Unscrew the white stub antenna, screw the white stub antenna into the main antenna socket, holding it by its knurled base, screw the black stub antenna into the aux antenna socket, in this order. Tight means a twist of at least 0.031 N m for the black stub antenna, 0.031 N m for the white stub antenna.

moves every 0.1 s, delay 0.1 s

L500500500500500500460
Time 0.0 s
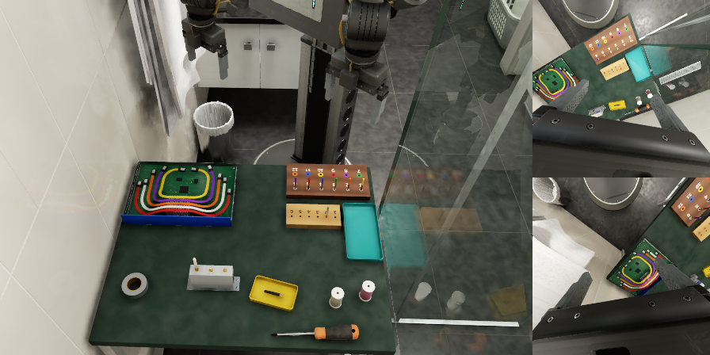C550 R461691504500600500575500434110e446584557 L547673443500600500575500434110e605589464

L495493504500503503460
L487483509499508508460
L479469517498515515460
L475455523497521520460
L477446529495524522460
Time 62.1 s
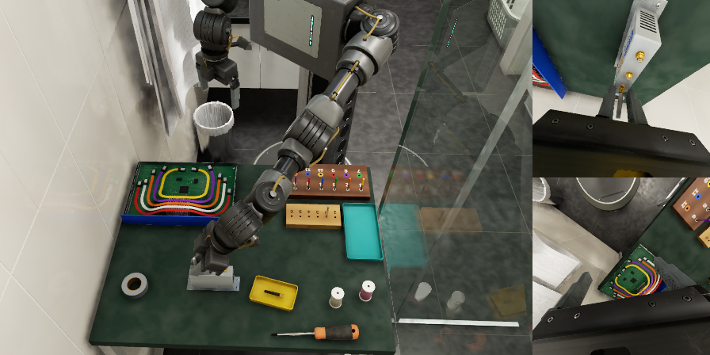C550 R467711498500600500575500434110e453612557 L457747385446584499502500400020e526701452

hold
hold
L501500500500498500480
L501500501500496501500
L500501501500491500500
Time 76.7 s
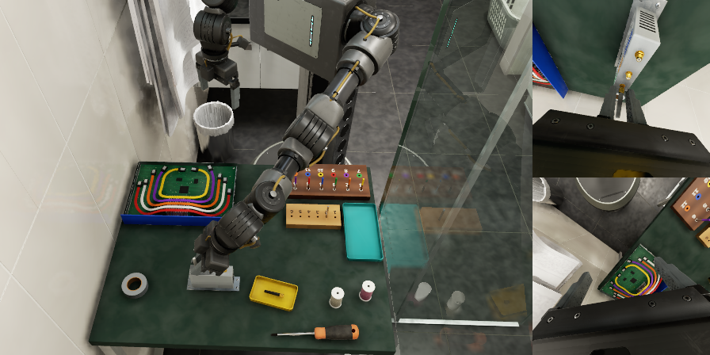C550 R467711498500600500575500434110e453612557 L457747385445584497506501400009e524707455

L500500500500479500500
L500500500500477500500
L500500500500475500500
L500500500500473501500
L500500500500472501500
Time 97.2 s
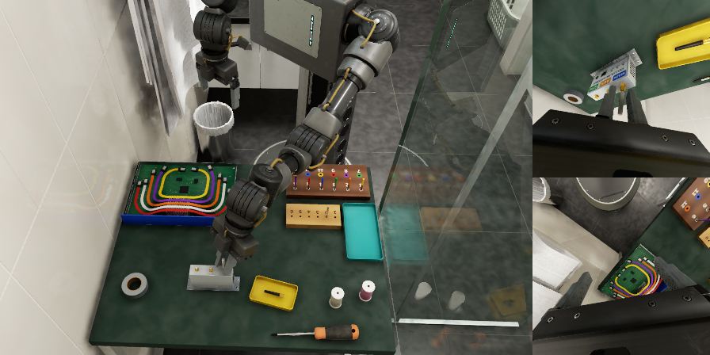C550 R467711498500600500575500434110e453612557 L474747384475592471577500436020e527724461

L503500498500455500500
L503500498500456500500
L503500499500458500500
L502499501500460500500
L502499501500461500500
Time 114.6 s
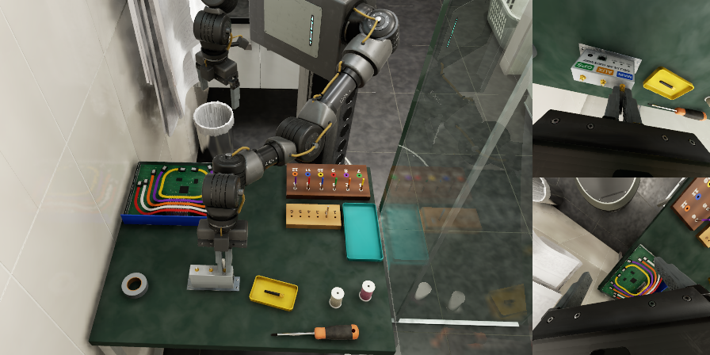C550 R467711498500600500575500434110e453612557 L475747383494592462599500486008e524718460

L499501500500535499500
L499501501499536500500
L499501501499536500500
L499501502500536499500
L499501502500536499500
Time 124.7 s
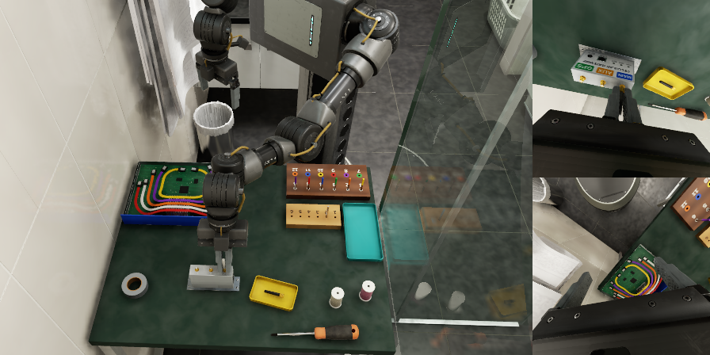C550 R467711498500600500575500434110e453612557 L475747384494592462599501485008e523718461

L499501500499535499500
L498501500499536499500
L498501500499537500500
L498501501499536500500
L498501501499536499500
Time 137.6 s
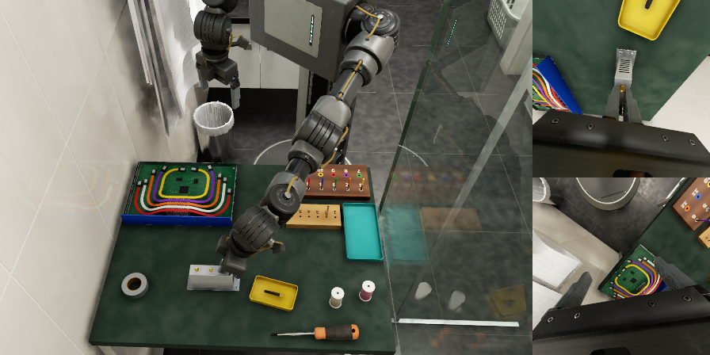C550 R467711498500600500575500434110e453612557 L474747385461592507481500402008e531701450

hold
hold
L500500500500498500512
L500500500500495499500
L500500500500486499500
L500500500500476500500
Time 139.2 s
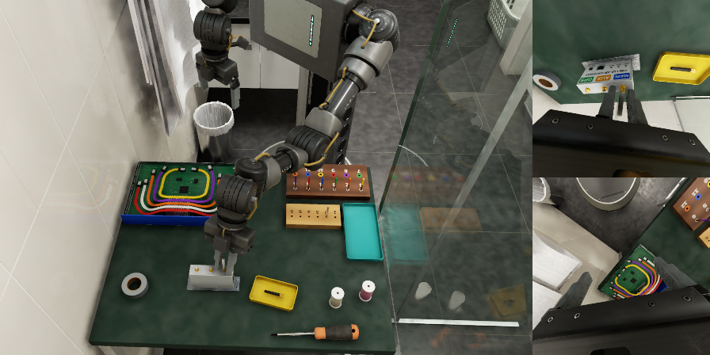C550 R467711498500600500575500434110e453612557 L475747383488592463596500471020e525720460

L502499500500459500500
L503499501500462499500
L501499501500466499500
L500500501500472500500
L499500502500484500500
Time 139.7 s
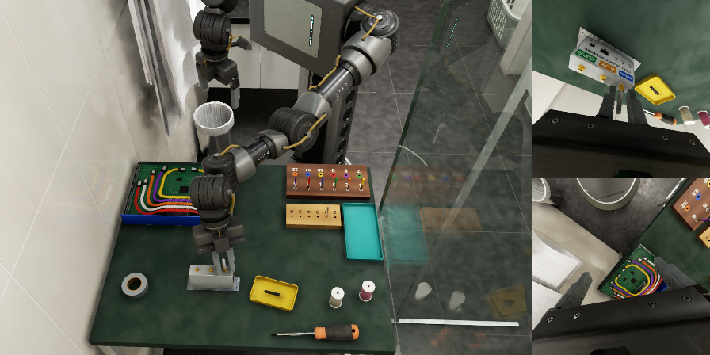C550 R467711498500600500575500434110e453612557 L476747383515592464593500538020e513697462

L499500502500494500500
hold
hold
hold
L500500500500502500480
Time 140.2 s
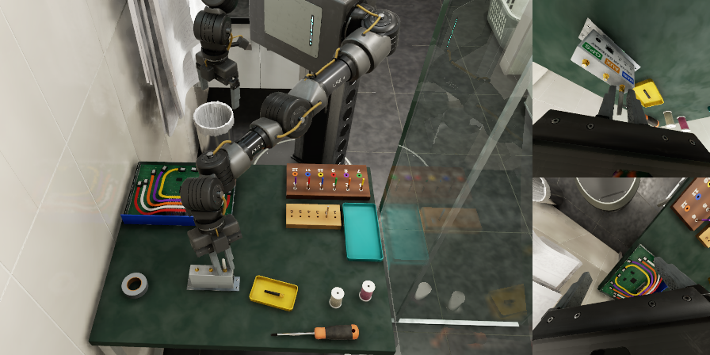C550 R467711498500600500575500434110e453612557 L475748384518592466589500546020e512694462

L500500500500505500500
L500500500500511500500
L500500500500518500500
L500500499500524500500
L500500499500527500500
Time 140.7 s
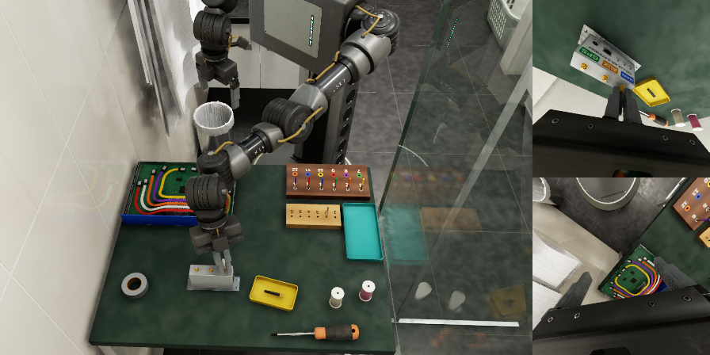C550 R467711498500600500575500434110e453612557 L475748384511592463596500528008e516705462

L500500499500530500500
L500500499500532500500
L499500499499533500500
L499500500499535500500
L499501500499536499500
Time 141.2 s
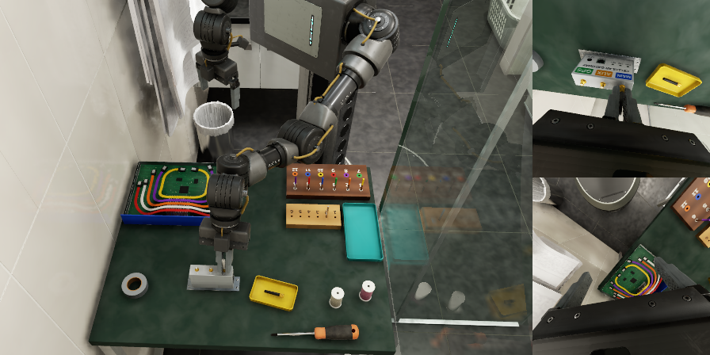C550 R467711498500600500575500434110e453612557 L474748384489592463596501474008e524720461

L499501500499536499500
L498501501499536499500
L498501501499536500500
L498500502500535500500
L498500502500535499500
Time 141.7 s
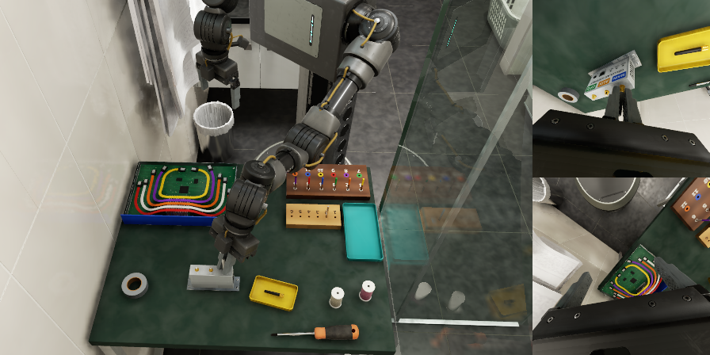C550 R468711498500600500575500434110e453612557 L474747384468592476561501421008e525722461

L499500502499534499500
L499500502499533500500
L500500502500531500500
L500500502500529500500
L500500502500526500500
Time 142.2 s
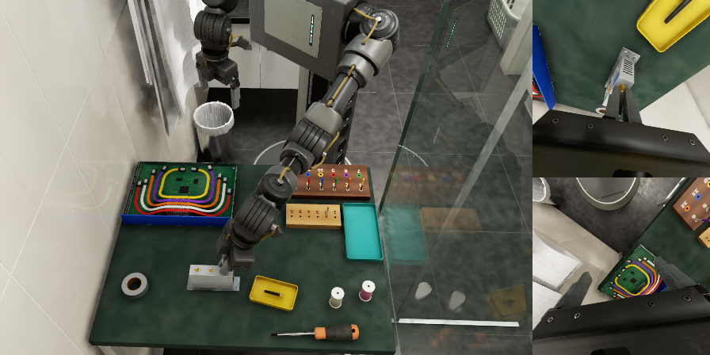C550 R467711498500600500575500434110e453612557 L474748385461592497508500400008e527711455

L500501501500522500500
L500501501500513499500
hold
hold
hold
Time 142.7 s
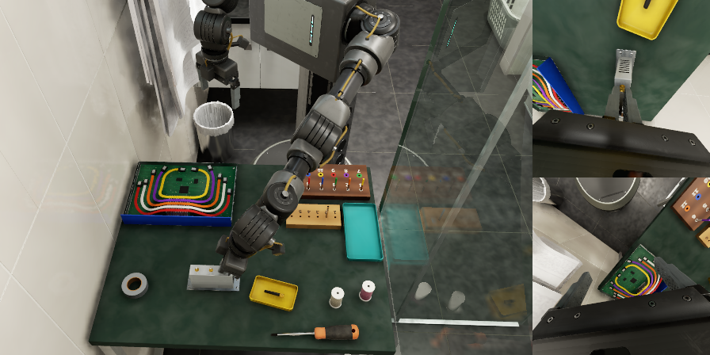C550 R467711498500600500575500434110e453612557 L474748385462592507481500402008e530701450

hold
L500500500500500500500
hold
hold
hold
L500500500500498500512
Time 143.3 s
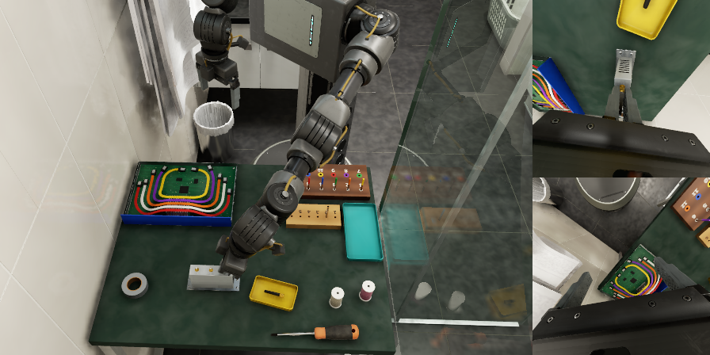C550 R467711498500600500575500434110e453612557 L474748385462592508481500402008e530701450

L500500500500495500500
L500500500500486500500
L500500500500476500500
L499500500500468500500
L498498500500463500500
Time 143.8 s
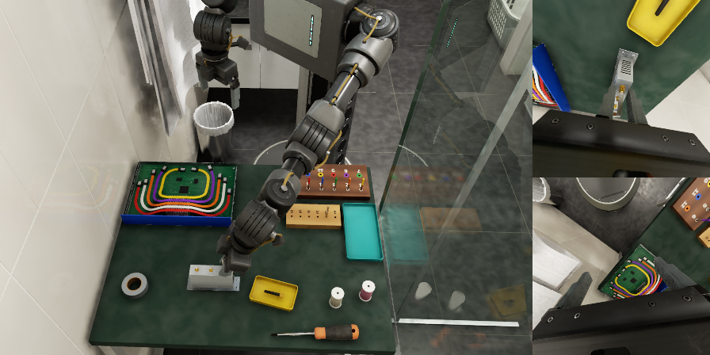C550 R467711498500600500575500434110e453612557 L474748385461592495512500401020e526714456

L499499499500461500500
L500500498500459500500
L501501498500457500500
L502501498500455499500
L503501498500455499500
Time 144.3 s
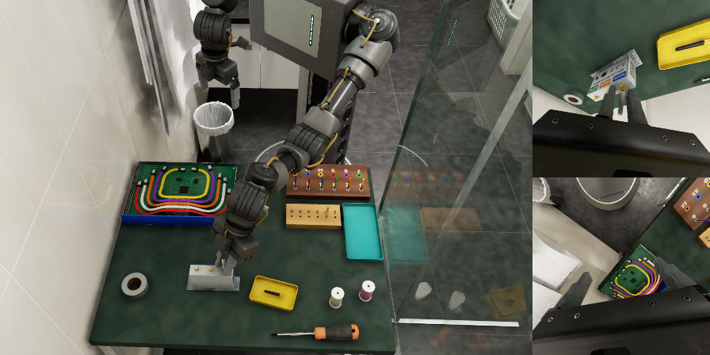C550 R467711498500600500575500434110e453612557 L474747384475592470577500436020e526723462

L503500498500456500500
L503500499500457500500
L503499499500457500500
L503499500500459500500
L502498501500462500500
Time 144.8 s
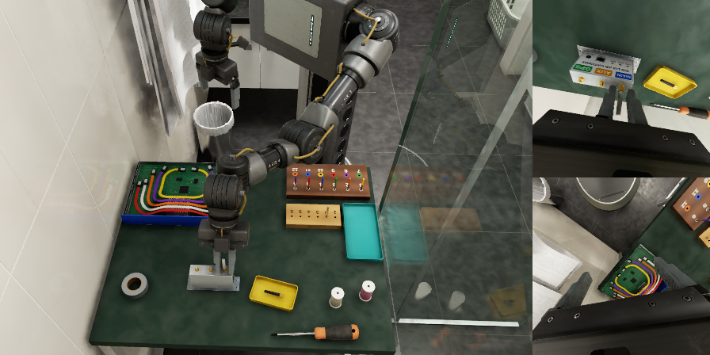C550 R467711498500600500575500434110e453612557 L475748383505592462599500514020e521713460

L500499501500466500500
L499500501500472500500
L499501502500483500500
hold
hold
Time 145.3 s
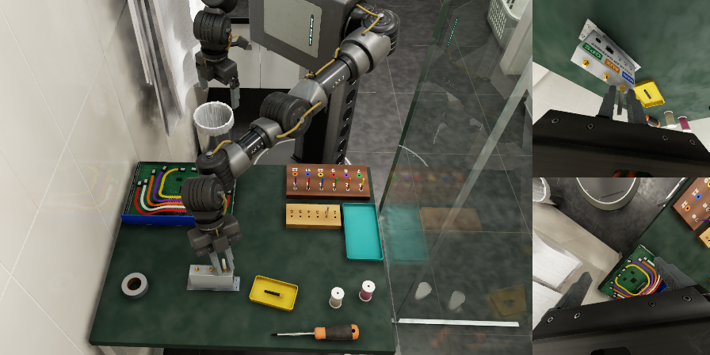C550 R467711498500600500575500434110e453612557 L475748384518592465589500546020e512694462

hold
L500500500
L500499500500501500480
L500499500500502500500
L500500500500507500500
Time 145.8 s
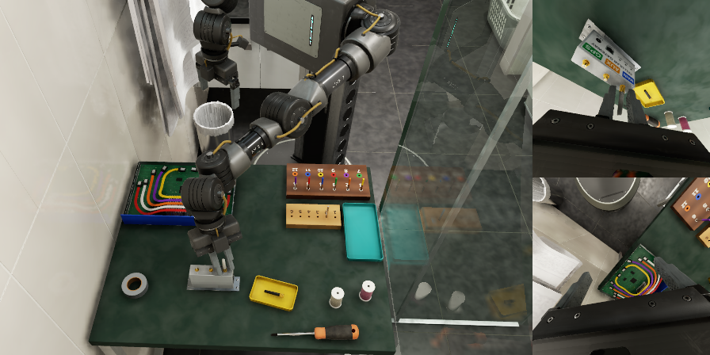C550 R467711498500600500575500434110e453612557 L475747384517592465589500545009e512695462

L500500500500515500500
L500500500500522500500e513535497
L500500500500526500500
L500500499500529500500
L500500499500531500500
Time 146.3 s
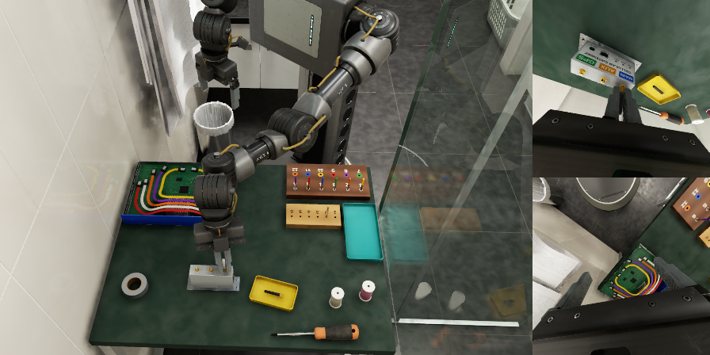C550 R467711498500600500575500434110e453612557 L475748383503592462600501509008e519710461

L499500499499533500500
L499500500499534499500
L499501500499535499500
L499501500499536499500
L499501501499536499500
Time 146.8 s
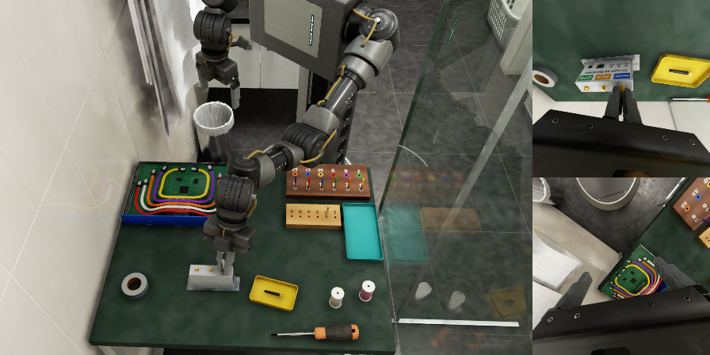C550 R467711498500600500575500434110e453612557 L474747384480592467586501450008e525722461

L499501501500536499500
L499501502500536500500
L499501502499536500500
L499500502499535499500
L499500502500533499500
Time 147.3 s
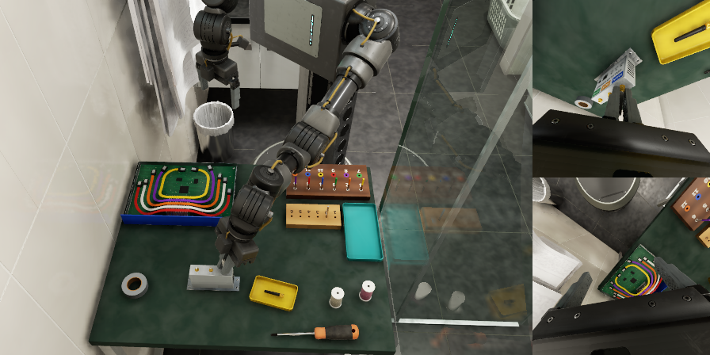C550 R467711498500600500575500434110e453612557 L474747384464592484540500409008e525719460

L499500502500532500500
L500500503499531500500
L500501502499528500500
L500501501500525499500
L500501501500518499500
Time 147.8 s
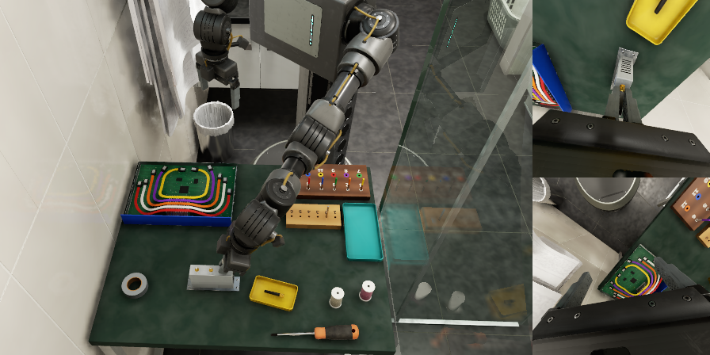C550 R467711498500600500575500434110e453612557 L474748385461592504489500401008e529705452

L500501500500509500500
L500501500
hold
hold
L500501500500498500512
L500500500500495500500
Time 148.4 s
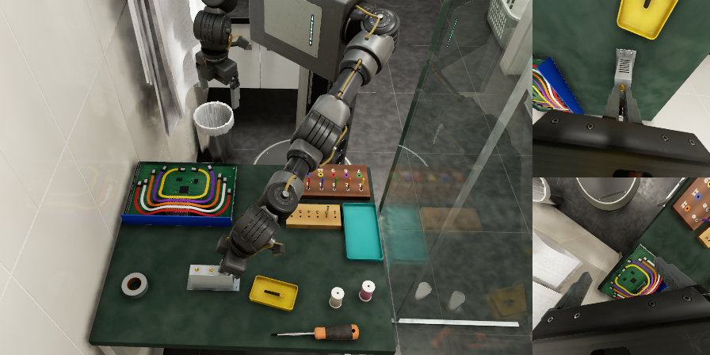C550 R467711498500600500575500434110e453612557 L474748385461592507482500402008e530702450

L500500500500486499500
L500499500500477499500
L499499500500469500500
L499499500500464500500
L499500499500460500500
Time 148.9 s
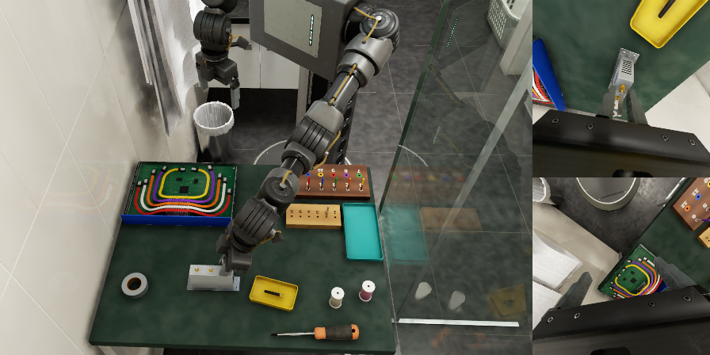C550 R467711498500600500575500434110e453612557 L474747385462592493518500402020e525716458

L500500498500458500500
L501500498500457500500
L502501498500456500500
L502501498500455500500
L503500498500455500500
